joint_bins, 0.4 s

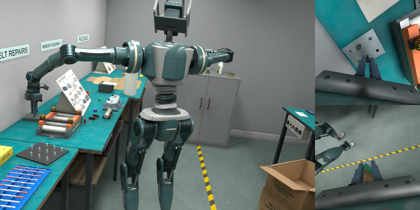R joints 113 76 -110 129 -85 88 -8, 339 -299 245, 0 0 -100, 87 -50 0, 22. L joints 46 92 -86 64 -68 55 -102, 251 701 55, 0 0 -100, -92 -40 0, 12. Torso joints 457. Base. Camera -1367 730 644, 85 -43 -30, -42 -90 12

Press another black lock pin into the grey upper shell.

128 128 128 128 128 128 128 51 136 149 147 150 115 153 139 19 128 128 128 128
